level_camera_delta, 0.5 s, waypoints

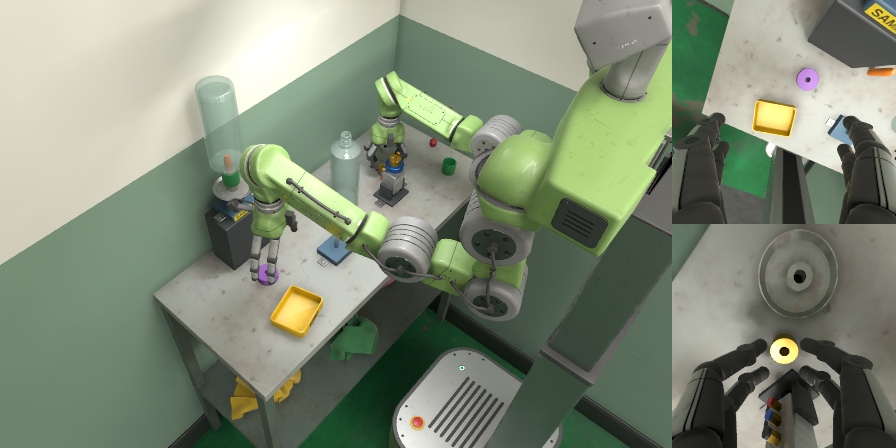R 153 1134 1218, 0 100 0, 99 0 11, 36, tips 18 -26 146, 18 26 147, -18 26 147, -18 -26 147. L -124 976 765, 0 100 0, 27 0 96, 126, tips 18 74 147, 18 -74 147, -18 -74 147, -18 74 147. Base. Camera 1178, 1 76 65, 100 -1 0

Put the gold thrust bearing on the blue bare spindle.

R500525500500500500483t500509500i500490500m500490500r500510500 L500500500 B500500500
